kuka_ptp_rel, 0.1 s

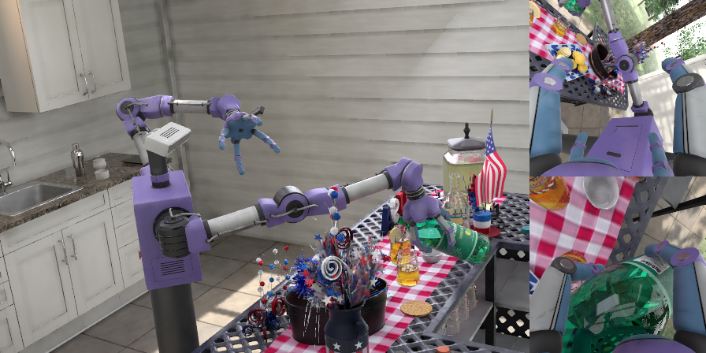R joints 92 0 9 27 -100 97, 890 -278 153, 30 -6 -95, 37 -91 18, 92, tips 0 -41 176, 81 -6 179, -5 70 180, -35 2 177. L joints 24 140 126 8 72 -86, 361 123 471, 12 -90 -42, 32 -37 87, 195, tips 0 110 179, 110 0 179, 0 -110 179, -110 0 179. Camera -18 -2212 1056, 17 94 -28, 97 -21 -9

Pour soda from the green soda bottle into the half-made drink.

R: PTP_REL {A1 1.69, A2 -0.24, A3 -4.84, A4 -3.62, A5 4.87, A6 0.21}
R: GRIP(77.3)
L: PTP_REL {A1 0.06, A2 -0.15, A3 0.01, A4 -0.14, A5 -0.04, A6 0.15}
